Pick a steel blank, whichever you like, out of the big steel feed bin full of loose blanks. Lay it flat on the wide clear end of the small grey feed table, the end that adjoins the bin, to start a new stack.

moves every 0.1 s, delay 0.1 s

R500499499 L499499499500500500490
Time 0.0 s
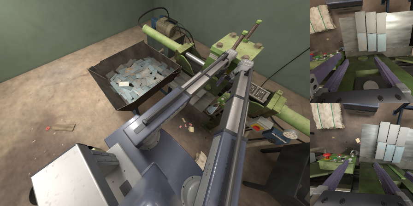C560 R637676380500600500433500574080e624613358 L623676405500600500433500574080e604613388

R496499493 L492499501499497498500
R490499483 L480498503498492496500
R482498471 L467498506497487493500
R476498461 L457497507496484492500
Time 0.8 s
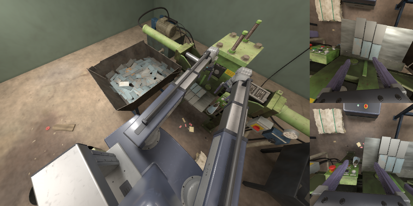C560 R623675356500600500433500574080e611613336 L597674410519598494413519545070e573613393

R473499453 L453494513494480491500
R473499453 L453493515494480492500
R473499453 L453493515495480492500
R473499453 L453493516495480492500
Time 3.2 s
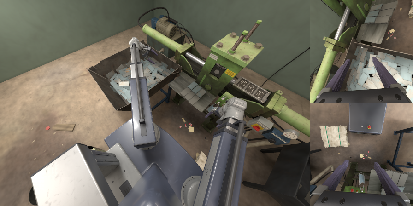C560 R596675310500600500433500574080e584613288 L495658454565572525480548415070e460613413

L455491524493481492500
L455491524493481492500
L454491524493481491500
L454491524493481491500
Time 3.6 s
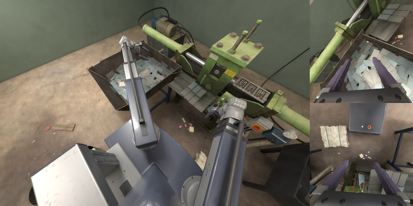C560 R596675310500600500433500574080e584613288 L476655464565567536510540409070e444613417

L455491524493482491500
L455491525493482491500
L455491525493482490500
L455491525492482490500
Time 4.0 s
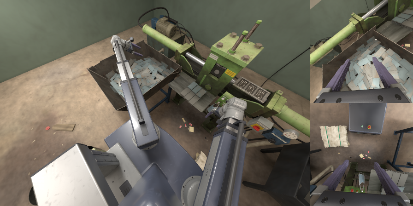C560 R596675310500600500433500574080e584613288 L458652474564562545536528411070e430613422

L455490525492482489500
L455490525493482489500
L455490524493483489500
L455490525493483488500
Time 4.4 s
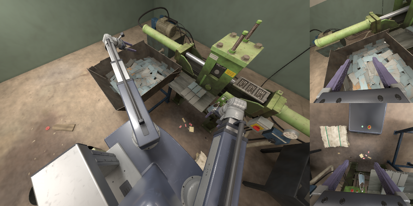C560 R596675310500600500433500574080e584613288 L441649483562558554558512420070e416613427

L459490523494485489500
L466491519495487490500
L477493512497492493500
hold
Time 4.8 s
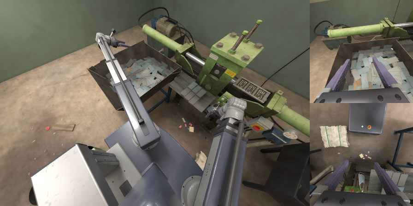C560 R596675310500600500433500574080e584613288 L429647490560554559570500429070e404613431

L499497501500499499500
hold
hold
hold
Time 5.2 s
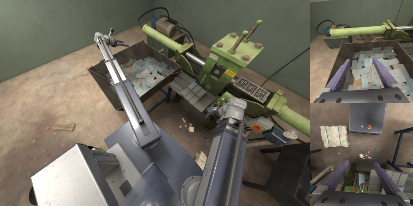C560 R596675310500600500433500574080e584613288 L429647490560554559570500429070e404613431

hold
hold
L502498499
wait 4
R500501500 L501500500
R500505500e500506500 L501504500e500506500
R501510500e500511500 L501509500e500511500
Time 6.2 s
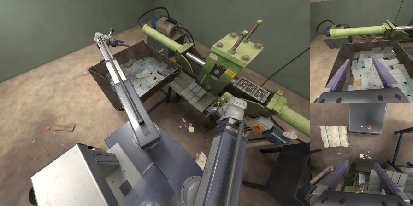C560 R596675310500600500433500574080e584613288 L429647490560554559570500429070e404613431

R501515499e500516500 L501514499e500516500
R501520499e500520500 L501518499e500520500
R501524499e500523500 L500523499e500523500
R501528500e500526500 L500527500e500526501
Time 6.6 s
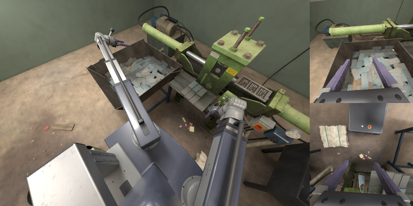C560 R596675310500600500433500574080e584614288 L429647490560553559570500429070e404614431

R501532500e500526500 L500531500e501526502
R500531499e499526500 L501530499e502526501
R500532499e499526500 L501529499e501526501
R500533499e499526500 L501528499e501526500
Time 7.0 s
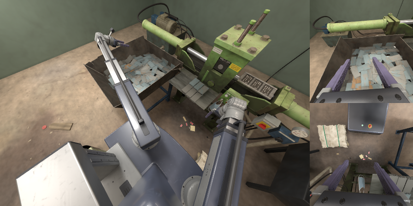C560 R596675310500600500433500574080e584613288 L429648490559555559571500429070e404613431

R501532500e500526500 L501527500e501526500
R501532500e500526500 L501527499e501526500
R501532500e500526500 L501526499e500526500
R501532499e500526500 L501527499e500526500
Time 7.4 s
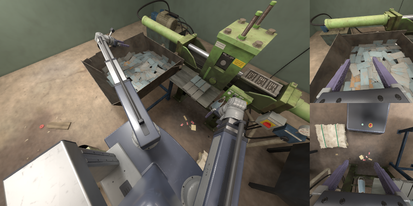C560 R596675310500600500433500574080e584614288 L429648490559555559570500429070e404614431

R501531499e500525500 L501527500e500525500
R501532499e500526500 L500527500e500526501
R500532500e500526500 L500527500e500526500
R500532500e499525500 L500527499e500525500
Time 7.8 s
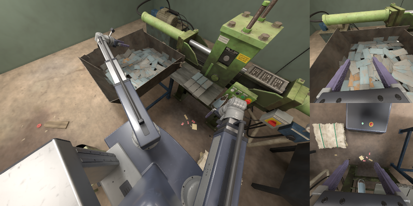C560 R596675310500600500433500574080e584614288 L429648490559555559570500429070e404614431

R500532500e500526500 L501527499e501526500
R501532499e500526500 L501527499e501526500
R501531499e500526500 L501526500e500526500
R501532499e500525500 L501527500e501525500
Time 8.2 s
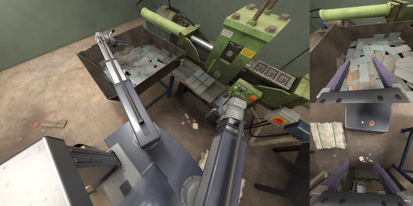C560 R596675310500600500433500574080e584614288 L429648490559555559571500429070e404614431

R500531500e500526500 L501526499e500526500
R500531500e500526500 L501527499e500526500
R500532500e500526500 L500528499e500526500
R501532500e500526500 L500527500e500526501
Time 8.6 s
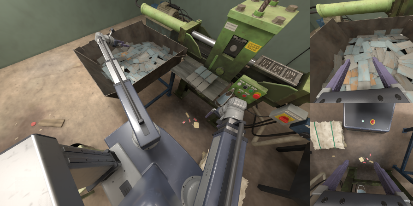C560 R596675310500600500433500574080e584614288 L429647490559555559570500429070e404614431

R501532500e500526500 L501527500e500526500
R501531499e500526500 L501526500e500526500
R500530499e500526499 L501526499e500526500
R500528499e500526500 L500523499e499526499
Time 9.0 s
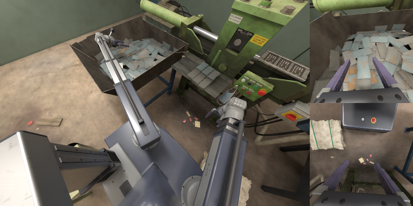C560 R596675310500600500433500574080e584614288 L429647490559555559570500429070e404614431

R500524500e500524500 L500519499e499524498
R501518500e500518500 L500514500e499518499
R501510500e500511500 L501508500e500511500
hold
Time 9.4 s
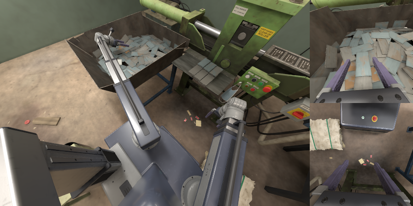C560 R596675310500600500433500574080e584613288 L429647490560553559570500429070e404613431

hold
hold
R500500499 L500499499
hold
hold
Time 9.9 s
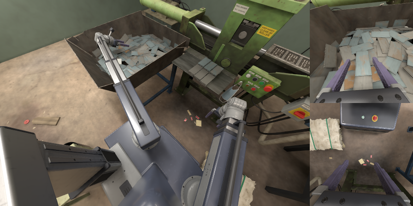C560 R596675310500600500433500574080e584613288 L429647490560554559570500429070e404613431

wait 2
L505502503499500502500
L509506506498500504500
L512510509497500506500
L510511508497500507500
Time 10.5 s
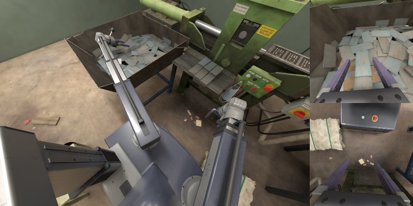C560 R596675310500600500433500574080e584613288 L431648491558556558570501429070e407613433

L508511505497500507500
L506511503497500507500
L503508501497500506500
L501505500498500504500
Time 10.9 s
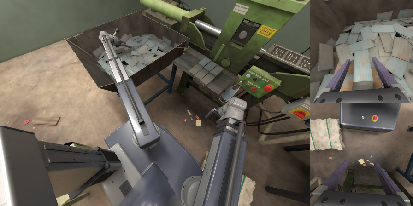C560 R596675310500600500433500574080e584613288 L434653494553564556570504429070e412613436

L500502500
hold
hold
L501499499500500500460
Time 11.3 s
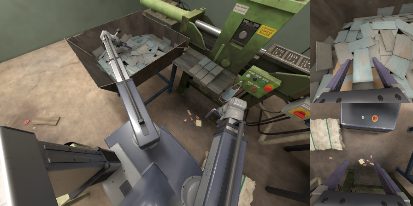C560 R596675310500600500433500574080e584613288 L434654494552566555570505429070e412613437

L501498499500500500460
L501498499500500500460
hold
L500499500500500500460
L500498500500500500460
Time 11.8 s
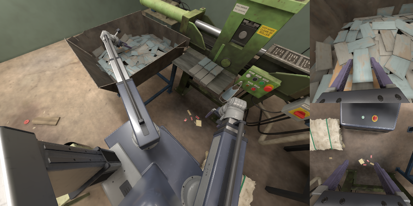C560 R596675310500600500433500574080e584613288 L434654494552566555570504429054e412613437

L500498500500500500490
L500498500500500500490
L500499499500500501490
hold
hold
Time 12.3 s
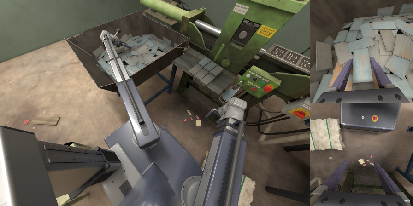C560 R596675310500600500433500574080e584613288 L434654494552566555570505429054e412613437

L501498500500500500500
hold
hold
R501499500
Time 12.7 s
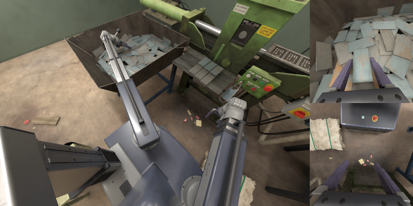C560 R596675310500600500433500574080e584613288 L434654494552566555570504429054e412613437

R501496500e500497500 L501495500e500497500
R501489500e500490500 L501489500e500490500
R500480499e500482500 L501479499e500482500
R500472499e500476500 L500471499e499476499
R500467499e500474500 L500465499e497474497
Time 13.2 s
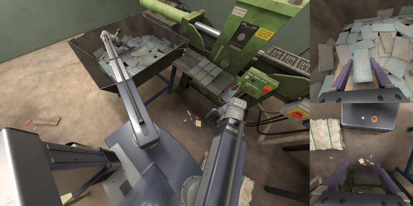C560 R596675310500600500433500574080e584613288 L434654494552566555570505429054e413613437

R501467500e500474500 L500466499e497474498
R501467500e500474500 L500466499e498474498
R501467500e500474500 L500468499e499474499
R500467500e500474500 L500469500e499474500
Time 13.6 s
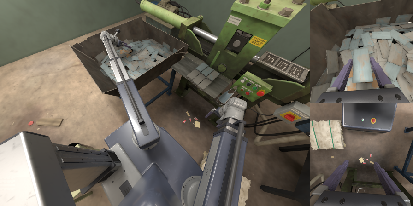C560 R596675310500600500433500574080e584614288 L434653494552564556570505429054e412614436

R500469499e500475500 L501471500e500475501
R500474499e500475500 L501476500e502475503
R501483499e500483500 L501484499e502483502
R501492500
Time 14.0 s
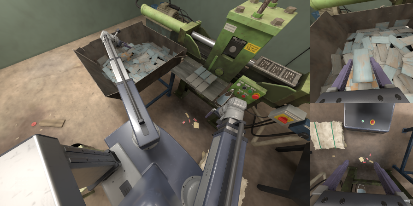C560 R596675310500600500433500574080e584613288 L434654494552566555570505429054e412613437

hold
hold
hold
L514495496501500499500
L528492493502499497500
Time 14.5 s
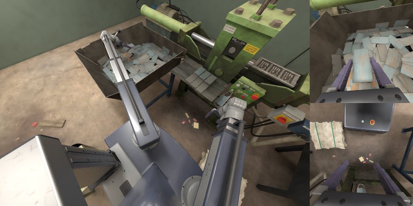C560 R596675310500600500433500574080e584613288 L435654493552565555570505429054e413613436

L546489488502499495500
L554488484502499495500
L560489482502500495500
L561489481502500495500
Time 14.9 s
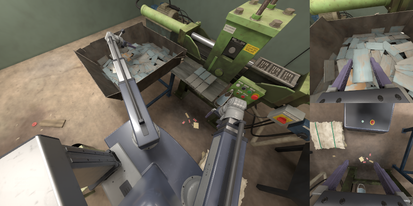C560 R596675310500600500433500574080e584613288 L453651488555560558571502430054e428613429

L560490480502500496500
L560492479502500497500
L560494478501500498500
L560496477
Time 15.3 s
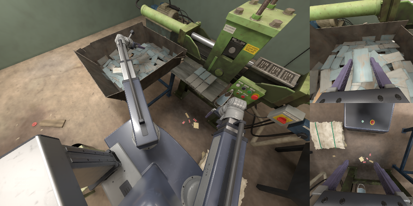C560 R596675310500600500433500574080e584613288 L473649482557557559571501430054e447613420

L558497475500501499500
L558497474
L557497473500502500500
L557498472
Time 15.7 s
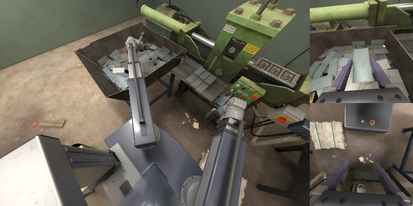C560 R596675310500600500433500574080e584613288 L495648473558556559571500429054e465613411

L555498471
L555498470500501500500
L556498468
L554498467500502500500
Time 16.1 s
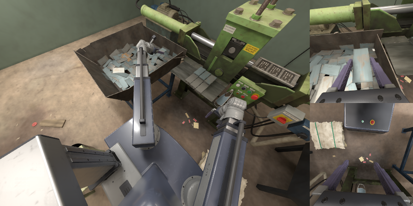C560 R596675310500600500433500574080e584613288 L518648461559556558570500428054e482613400

L553498465
L552498464
L552498463500501500500
L550499462
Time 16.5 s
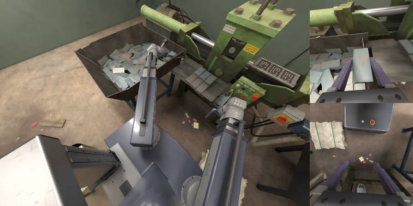C560 R596675310500600500433500574080e584613288 L535648450560556557569500427054e498613388

L549499461500502500500
L547498460
L540498465
L530498472500501499500
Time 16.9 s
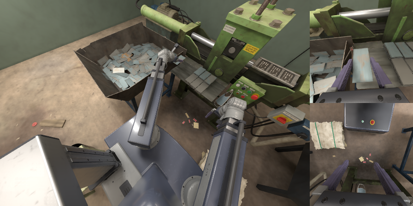C560 R596675310500600500433500574080e584613288 L554648435561556556568500426054e511613375

L517499484
hold
hold
L500499500
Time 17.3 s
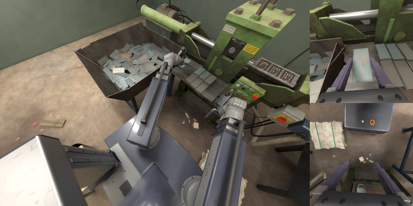C560 R596675310500600500433500574080e584613288 L560648430561556555567500426054e514613371

hold
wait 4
R500502500 L499501500
R500508500e500509500 L499507500e500509499
R500517500e500517500 L500516499e500517499
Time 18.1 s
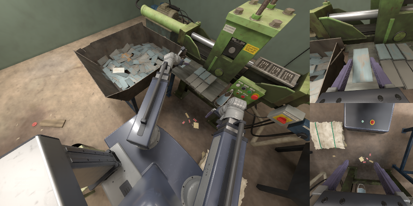C560 R596675310500600500433500574080e584612288 L559648430561556555567500426054e514612372

R500525499e500523499 L500525499e501523500
R500530499e500526499 L500531499e502526501
R500532499e500526500 L500532500e502526502
R500531500e500526500 L501530500e502526501
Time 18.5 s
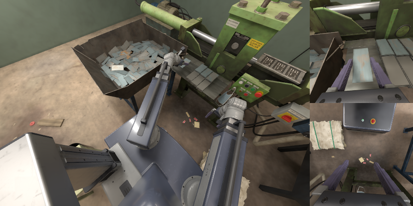C560 R596675310500600500433500574080e584611288 L559649430561558555567500426054e514611372

R500531500e500526500 L500528500e501526500
R500528500e500526500 L500524499e500526498
R500521500e500522500 L500517499e499522497
hold
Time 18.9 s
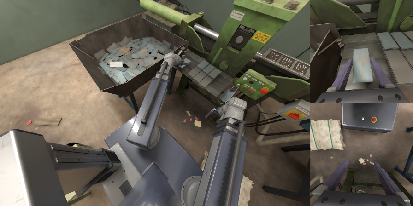C560 R596675310500600500433500574080e584613288 L559648430561557555567500426054e514613371

L500500500501500500500
hold
hold
hold
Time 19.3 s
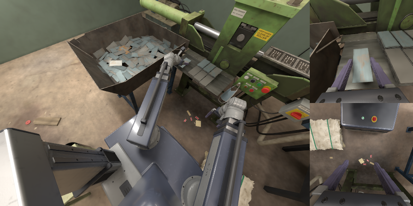C560 R596675310500600500433500574080e584613288 L559648430561556556567501426054e514613371

L505501504499500501500
L510503508498500502500
L515505512497500502500
L515506513497500503500
L514507512497500504500
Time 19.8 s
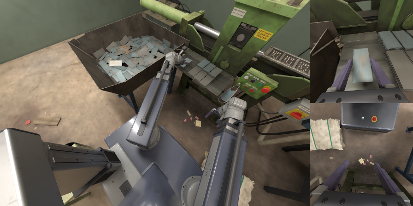C560 R596675310500600500433500574080e584613288 L563650433560559554567500426054e518613376

L512509510496500505500
L508508506496500504500
L504505503
L501501500499500501500
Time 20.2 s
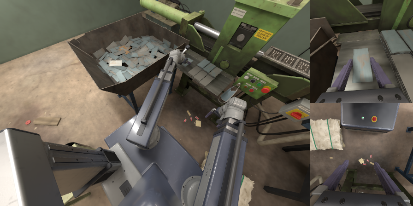C560 R596675310500600500433500574080e583613288 L567653437557564551567500426054e523613381

L500500499
hold
hold
L500500499499500500516
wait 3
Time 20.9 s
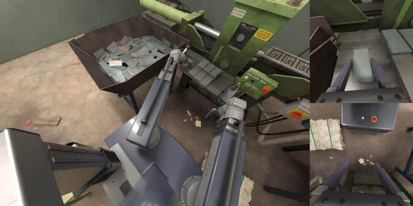C560 R596675310500600500433500574080e583613289 L567653436557565551567500426064e523613382

hold
hold
R500499500 L499497501501499499500
L497492500503499497500
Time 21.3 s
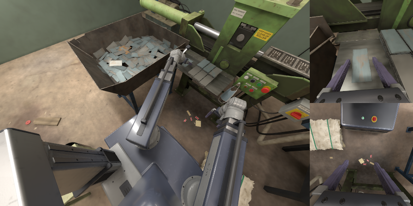C560 R596675310500600500433500574080e584613288 L567653436557564552567500426070e523613381

L495484496506500493500
L489476491509500491500
L483472485510500489500
L477470479510500489500
